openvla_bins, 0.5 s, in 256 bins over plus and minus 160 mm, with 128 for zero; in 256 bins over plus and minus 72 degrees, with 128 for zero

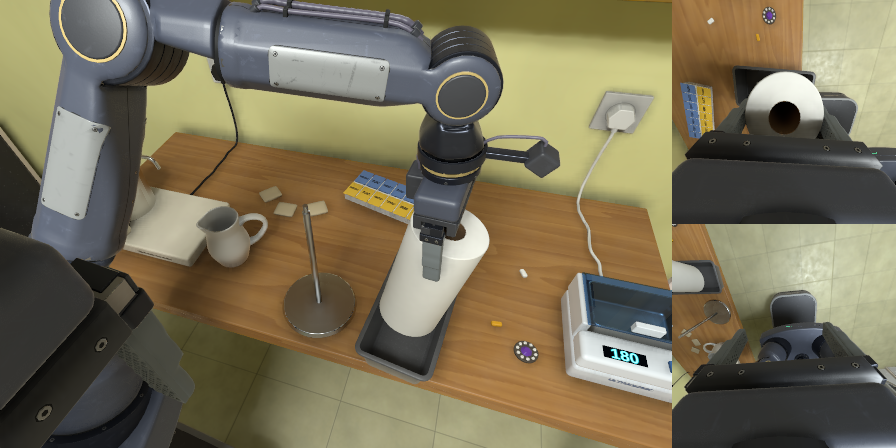R -106 119 156, 4 68 73, -36 69 -62, 110. L 139 24 508, 13 70 70, -43 67 -60, 91. Camera 675, -5 -68 -73

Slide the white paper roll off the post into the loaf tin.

128 128 128 128 128 128 255 130 154 155 128 128 128 205
